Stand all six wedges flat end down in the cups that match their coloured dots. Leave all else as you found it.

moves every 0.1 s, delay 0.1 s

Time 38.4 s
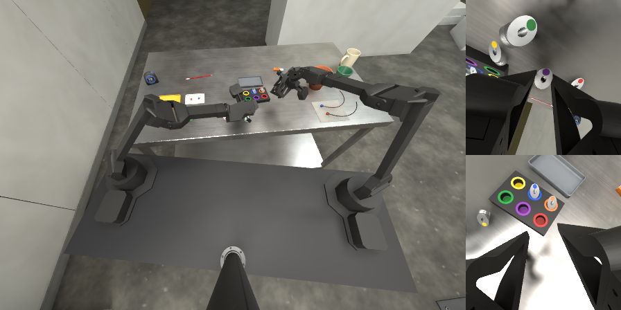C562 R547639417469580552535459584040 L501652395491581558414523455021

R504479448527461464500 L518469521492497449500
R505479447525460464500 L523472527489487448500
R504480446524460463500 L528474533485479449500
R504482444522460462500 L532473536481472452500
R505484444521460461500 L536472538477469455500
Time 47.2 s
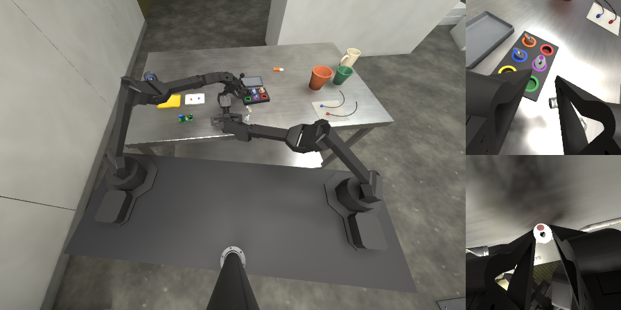C562 R485658397491557582401506485021 L516641419571564531544494410033

R510457501500500506500 L485470506515502504507
R522451501494496513500 L474468514525505511500
R531449503489494521500 L467466522534509517500
R543454507484496532500 L464466524540514523500
R554463511480502538500 L464467522542517527500
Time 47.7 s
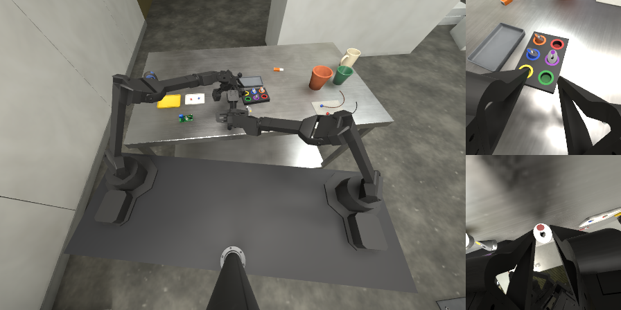C562 R494651395478565573403489480021 L507640424561566543532529410040

R559469512478512543500 L470469513541521530500
R560471513477521543500 L478471503539524532500
R557472514477530542500 L486475493537526534500
R554473516478535540500 L493478486535528535500
R551475521478538538500 L499480479534530536500
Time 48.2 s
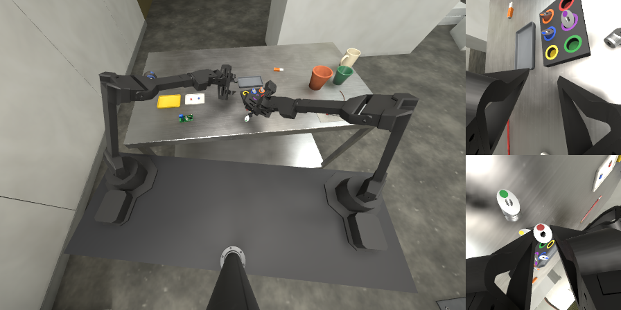C562 R519648401461570559423439522021 L497639426546567558479572434040

R548478526478539537500 L502482475532531536500
R543484530477540536500 L505484469530530536500
R539490531476541536500 L509488464529530537500
R532490532475540536500 L514499457528531538500
R526489534474538536500 L519508452527531539500
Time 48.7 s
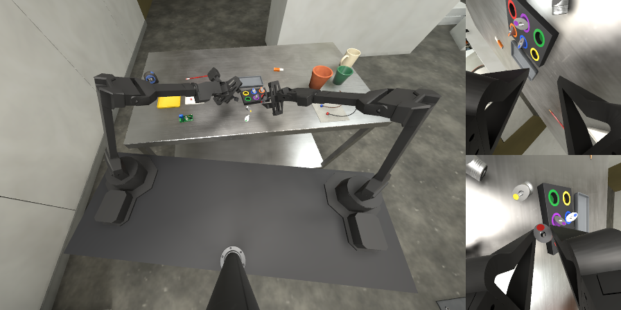C562 R537648411460573556483434573021 L498642413536566566421559483040

R516491539471535537500 L524511448527530538500
R508492541470531537500 L527512447526528536500
R498493540471522534500 L528515449523525531500
R490493535475513529500 L526512455519521525500
R485494526484505520500 L521505469513514515500
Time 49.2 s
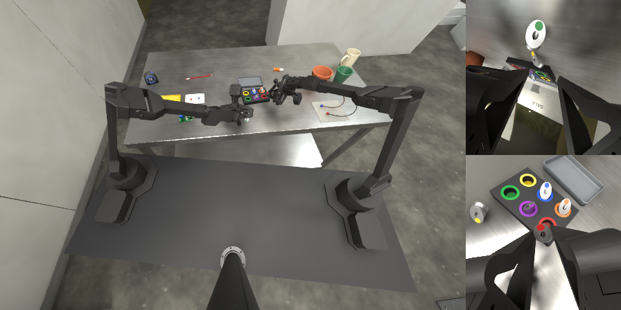C562 R541649425447573543539476589021 L509649392533559574406514531040

R484495517492501512500 L515500483508508507500
R486493510 L510495495
L506492501
hold
hold
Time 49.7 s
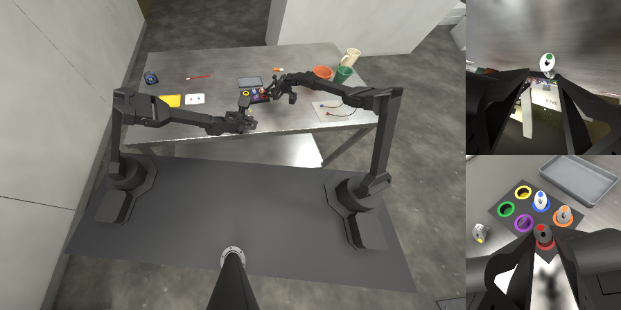C562 R538651429441572537541487590021 L512652387533558575407505537040

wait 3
R499491502 L505493504
R501494501501499501500 L505496507
R503496501 L506500510501499498500
R504498502 L506502513501499497500
R503500502 L506502513
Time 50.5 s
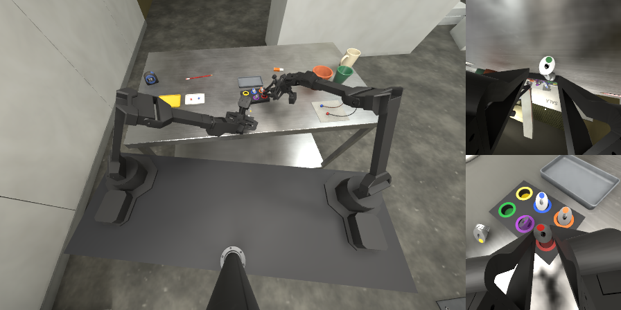C562 R538651429440571537540487591021 L512654389533558575407505537040

R502499501501501501500 L506502511
R501489499503500502500 L506499508
R500481498504500502500 L506497506
R499486497502500501500
R498493498498500498500
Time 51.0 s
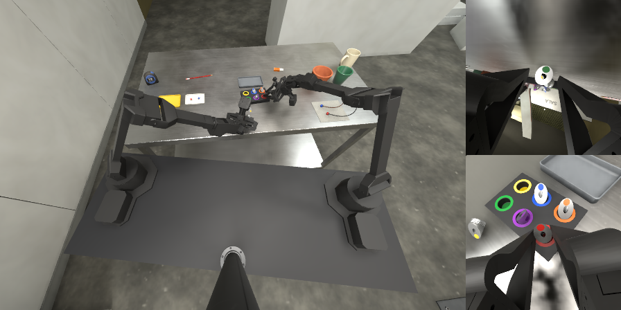C562 R539654428441572536540488591021 L513658391533558575407505537040

R497497501492500495500
R497497504487500491500
R497497505489499492500
hold
hold
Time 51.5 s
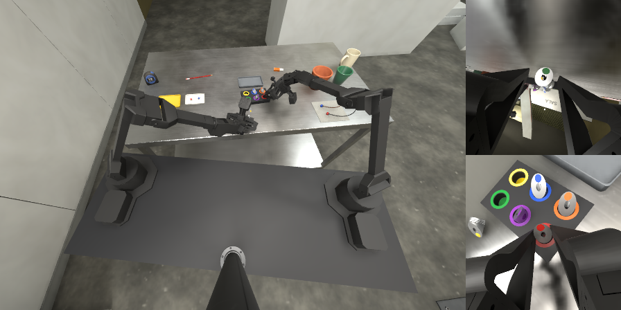C562 R539656428448581525540498591021 L513658391533558575407505537040

hold
R497489503502500501512 L504490504501499498460
hold
hold
hold
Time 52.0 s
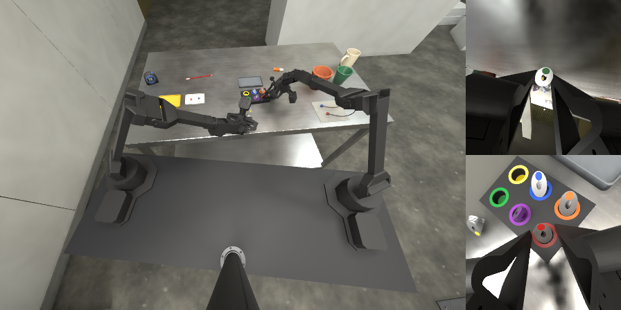C562 R539656428448582525540498592033 L513658391532558575407505536021

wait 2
R496470504505500502500 L505472505500498493500
R495451503508498502500 L507456507498495486500
R495437499516492500500 L507447512490489476500
R495426494524484498507 L507442519482483466500
R495435488531475493500 L506447525475478459500
R496451483533469488500 L504456528471475456500
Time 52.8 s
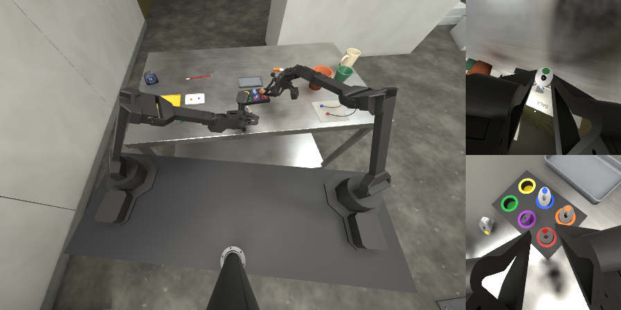C562 R538644426447579531525479595040 L514650394536562569408535517021

R496464481535466485500 L505469529469473457500
R495471480535465483500 L506478529468471458500
R495474481535465482500 L508479529468470459500
R495477481535466482500 L508481529468469460500
R495479481534466481500 L507484529467468462500
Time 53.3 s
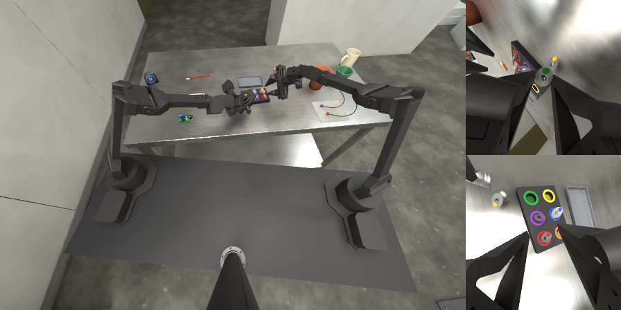C562 R537640419449577538473444578040 L514647404545569557439570464021

R495481482534465481500 L507484530466467463500
R495483482534465480500 L507484530465467464500
R495484482534465479500 L506484530464468465500
R496484482533466479500 L505485529463469467500
R495484482533466478500 L505486528463470468500
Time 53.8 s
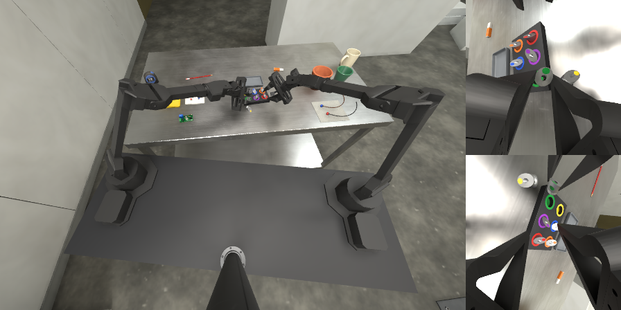C562 R536641411451574545425437523040 L515645415555571545500554416021

R495485482533466478500 L504489526465474471500
R494486482533467478500 L504491522469479476500
R494487481532467477500 L504493517478486483500
R494488481531468477500 L504494512487492489500
R495488480528470479500 L504493507494496493500
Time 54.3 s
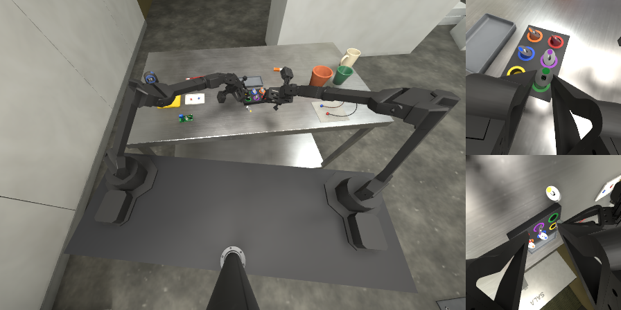C562 R535643403452571551413471459040 L516647423564569533539507408021

R496488481525474482500
R497487484518481488500
R498486488512488494500
R498485493
hold
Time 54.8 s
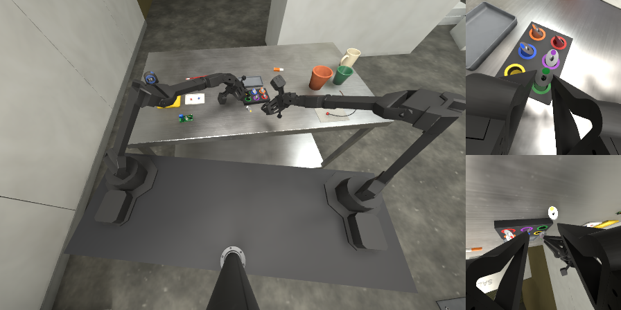C562 R534645395452570553428504430040 L516648423565569531541502409021

hold
hold
R498483501 L501481504503500497500
L500478503504500496500
L499490501503500498500
L499502499502500499500
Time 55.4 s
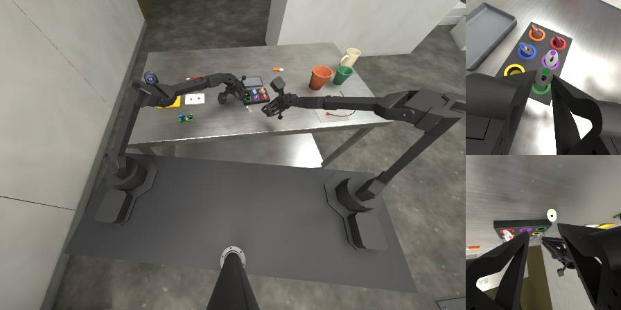C562 R534645395452569553429504430040 L516649423566569531541502409021

L499502499501499499500
hold
L500487499502500497500
L500478498503500496500
L500485497502500499500
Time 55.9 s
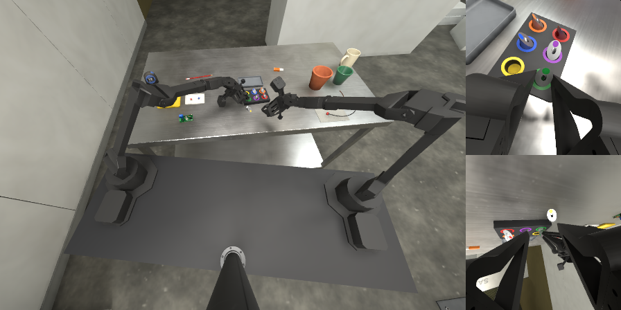C562 R534645395452569553429504430040 L515653423565569531541502409021

L503490497499501502500
L506494499494501507500
L508496501491502511500
L507495502493501509500
hold
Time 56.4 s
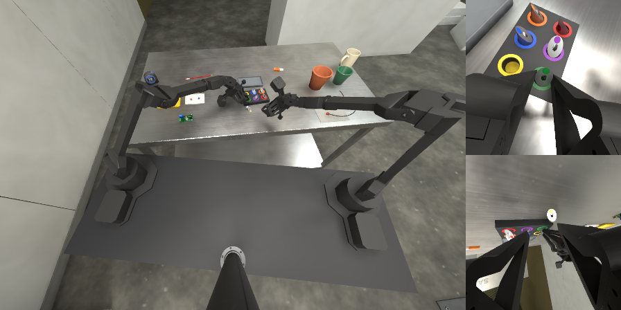C562 R534645395452569553429504430040 L515654422558578524541497409021

L505491501500501502500
hold
hold
hold
L504491500502501498512
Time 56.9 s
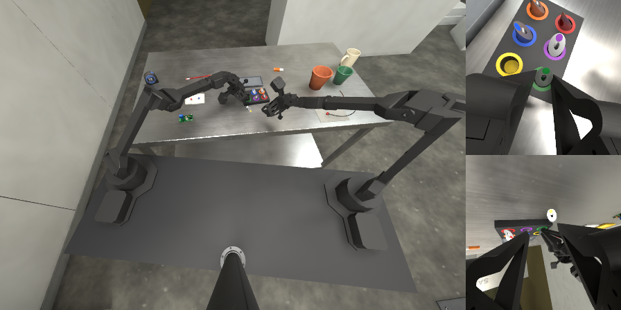C562 R534645395452569553429504430040 L516654422556580522541497409021

hold
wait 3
L503490500
hold
hold
R491489506503500502500 L498471501503500497500
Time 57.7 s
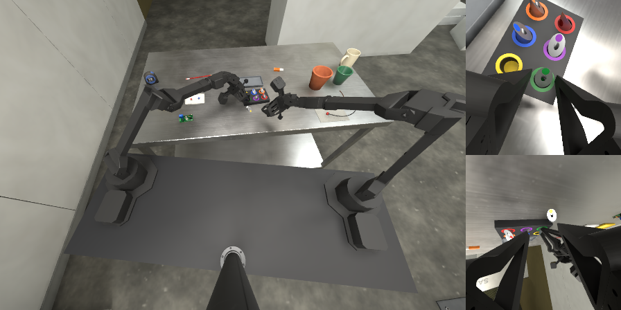C562 R534645395452569553429504430040 L516655422556580522540498408033

R483495512502499502500 L492454500504500496500
R471500520 L475440495505501496500
R463505525 L459430490505501495507
R461509525 L443432484504500496500
R465511523 L433441480
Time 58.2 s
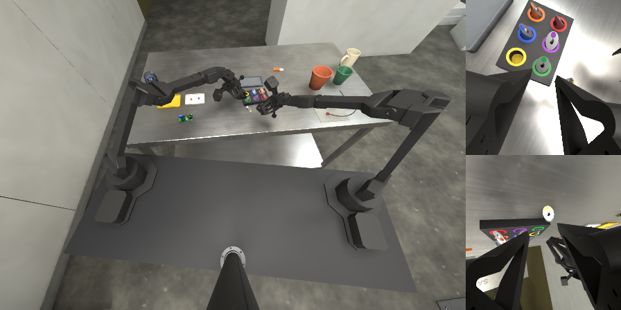C562 R523649402451569553428503430040 L502642417556580522538499408040

R475510517 L435451478502498497500
R485505512502500500500 L443459480503497497500
R492498508 L459466485
L475472490
L488477494502499497500
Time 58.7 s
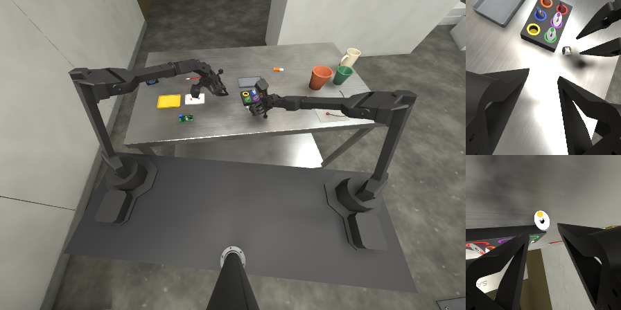C562 R520654405452570553429504430040 L484634410556580523540499408040

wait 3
L499481501
hold
R495490504
R494493506
R492496508502499502500
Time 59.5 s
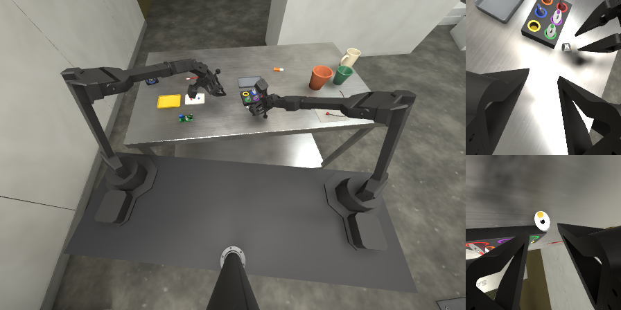C562 R520655405452570553429504430040 L483634410556580523541498409040

R490500509
R489502510503499503500
R490501510
R492497509
R494493507
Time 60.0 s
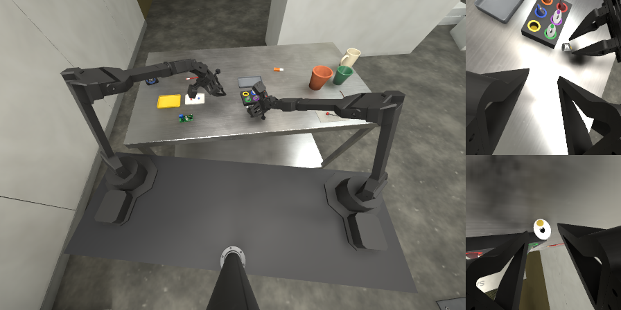C562 R517659407451569552430504429040 L483634410556580523541498409040

hold
hold
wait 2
R496489505502500502460
hold
hold
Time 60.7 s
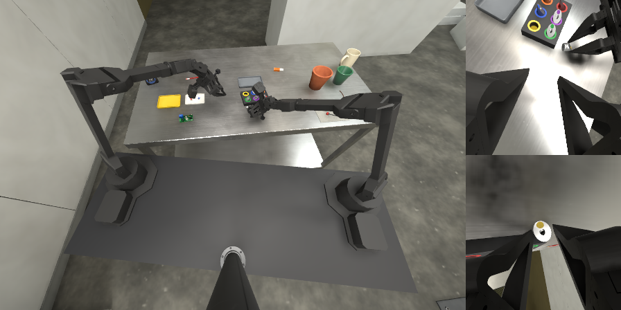C562 R517659407450569553430503429021 L483634410556580523541498409040

R496490505
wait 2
R498472507506498501500
R499457510511494499500
R499457514518485491500
R498460518524477483500
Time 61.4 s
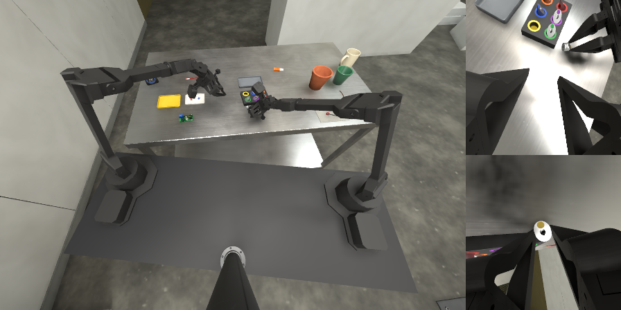C562 R517657407450569553435511425021 L483634410556580523541498409040

R497466521529471476500
R495467522531468472500
R495470523532467470500
R496475524531467468500
R497480525531467467500
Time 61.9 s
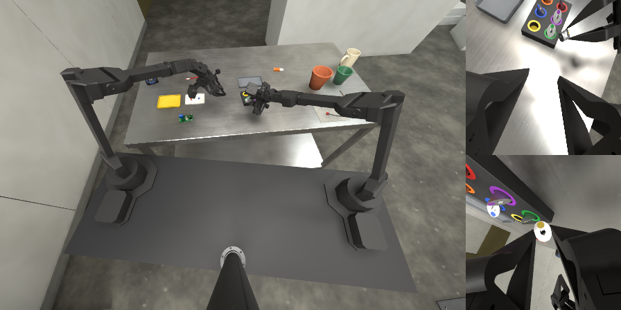C562 R516649415453566558495564423021 L483634410556580523541498409040

R497481526531468466500
R497482526530468466500
R496482527530469465500
R496483526529469464500
R495484525529470464500
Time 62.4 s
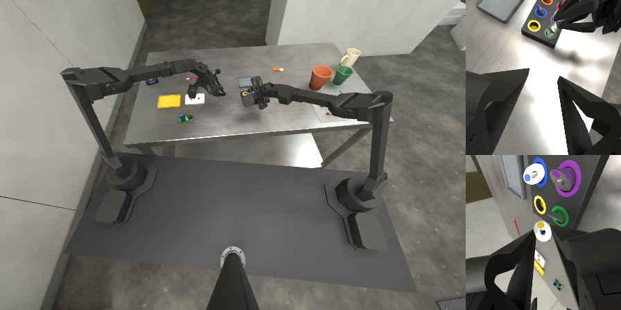C562 R515647424458565564561572466021 L483634410556580523541498409040

R496485525528470462500
R496485524528471462500
R496486523527471461500
R494487521526472462500
R493489519523475464500
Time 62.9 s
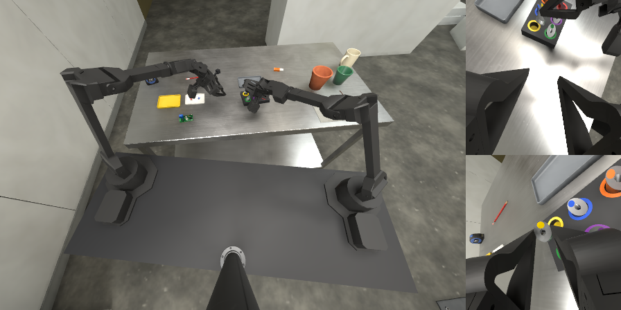C562 R515647432466562570594527521021 L483634410556580523541498409040

R493490516520479469500
R494492512514486479500
R495494508509491488500
hold
R497490504
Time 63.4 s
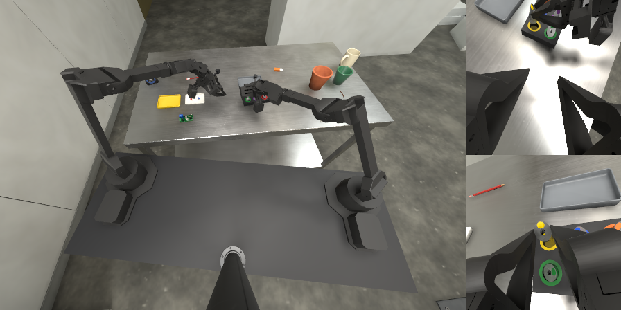C562 R514649436470561573592499539021 L483634410556580523541498409040

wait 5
R498478503503500503500
R498473502504500504500
R499485502502501503500
R499499501501501501500
R500504501
R500505499
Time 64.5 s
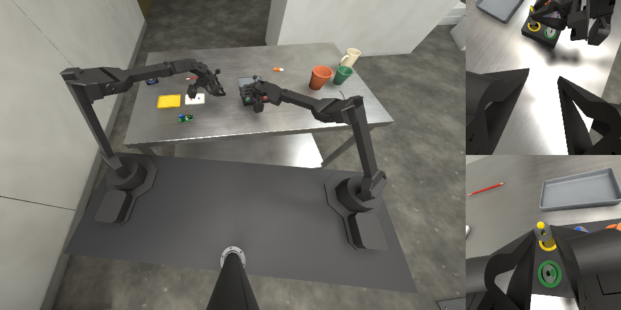C562 R514650436471561573593500538021 L483634410556580523541498409040

R500491497503499502500
R499477496
R501481498501499501500
R502488501498500499500
R500491503492501495500
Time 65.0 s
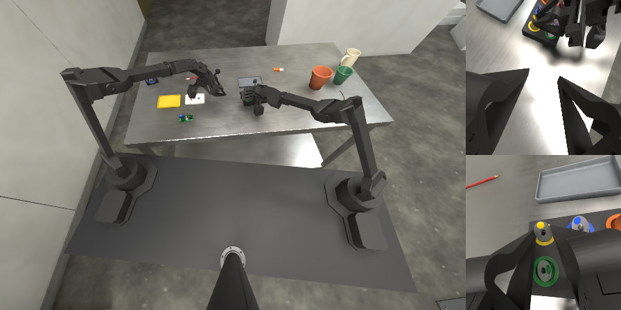C562 R515654434471563572592499539021 L483634410556580523541498409040

R498492505488501493500
R497493504489500495500
R497492503493501499500
hold
R498488503
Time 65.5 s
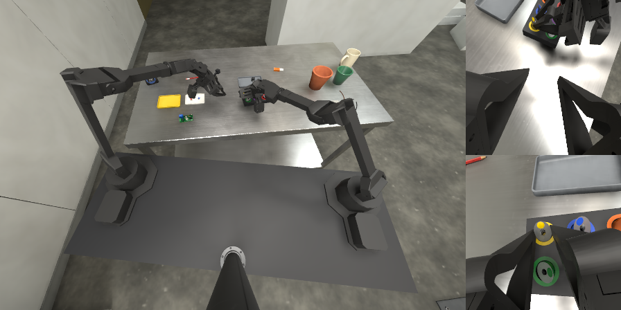C562 R515655434477574563592496539021 L483634410556580523541498409040

R498488503501500502512
hold
hold
R499487504502500501500
hold
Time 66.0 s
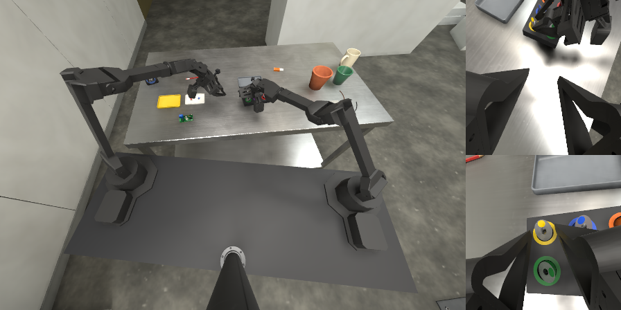C562 R514655434477575562592496538033 L483634410556580523541498409040

hold
R499470502504500503500
R502453498506499504500
R511443491
R522433485506499505517
R534438479504499504500
R545446475
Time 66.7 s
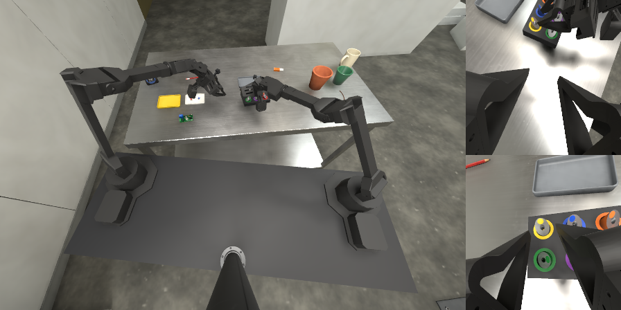C562 R518647430476574562592497540050 L483634410556580523541498409040

R550454471503500502500
R550457468
R545461468
R539465471503501502500
R530470479
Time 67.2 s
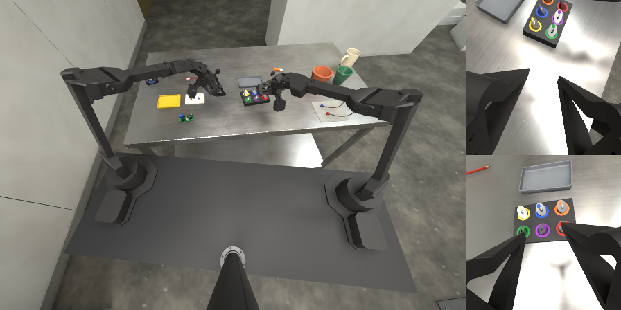C562 R537638417476575562592497540050 L483634410556580523541498409040

R521474487
R511478493
hold
R502481500
hold
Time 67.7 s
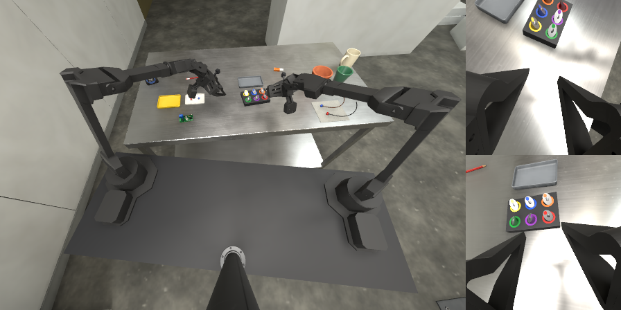C562 R544636412477575562592497539050 L483634410556580523541498409040

hold
hold
hold
hold
hold
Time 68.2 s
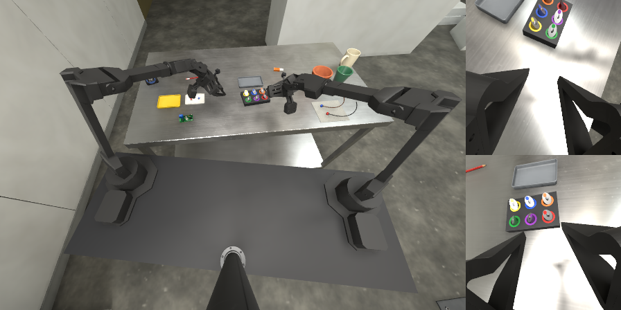C562 R544636412477575562592497539050 L483633410556580523541498409040

hold
hold
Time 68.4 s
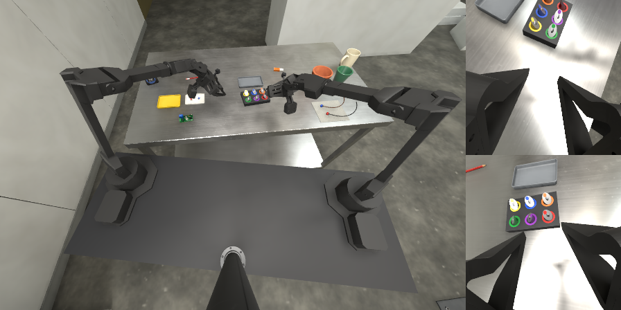C562 R544636412477575562592497539050 L483633410556580523541498409040

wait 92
L501483502503500498500
hold
hold
hold
hold
hold
L501483501
hold
hold
hold
hold
hold
hold
hold
hold
hold
hold
hold
hold
hold
hold
hold
hold
hold
hold
hold
hold
hold
hold
hold
hold
hold
hold
hold
hold
hold
hold
hold
hold
hold
hold
hold
hold
hold
hold
hold
hold
hold
hold
hold
hold
done
